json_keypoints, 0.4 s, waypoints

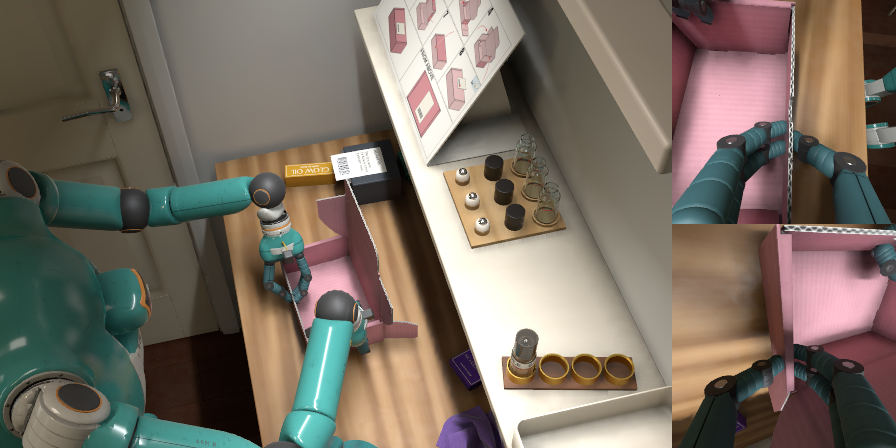R 544 -78 69, 29 29 -91, 11 94 33, 3, tips 0 -7 142, 12 13 146, -12 14 147. L 462 77 40, -6 -50 -87, -99 13 -1, 0, tips 0 11 143, 12 -3 145, -12 -3 143. Base. Camera 208 -948 1595, 21 58 -79, 91 -40 -6
{"right": {"points": [509.2, -112.9, 178.5, 542.5, -88.8, 65.1, 545.0, -67.3, 72.8], "thumb": [0.0, -6.9, 142.0], "index": [11.5, 12.7, 145.9], "middle": [-11.5, 13.6, 147.5]}, "left": {"points": [468.9, 136.2, 143.8, 452.2, 77.9, 39.7, 472.0, 75.4, 39.9], "thumb": [0.0, 10.8, 143.4], "index": [11.5, -2.8, 145.3], "middle": [-11.5, -3.0, 143.3]}, "base": [0.0, 0.0, 0.000]}

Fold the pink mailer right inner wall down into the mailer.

{"right": {"points": [507.4, -130.0, 168.5, 543.3, -86.3, 62.2, 545.3, -69.0, 71.9], "thumb": [0.0, 6.0, 136.9], "index": [11.5, -2.4, 139.0], "middle": [-11.5, -12.8, 133.3]}, "left": {"points": [467.1, 137.4, 128.7, 449.4, 79.9, 24.4, 469.2, 77.4, 24.3], "thumb": [0.0, -10.1, 132.3], "index": [11.5, 14.2, 137.0], "middle": [-11.5, 11.4, 137.3]}, "base": [-0.2, -0.2, -0.001]}
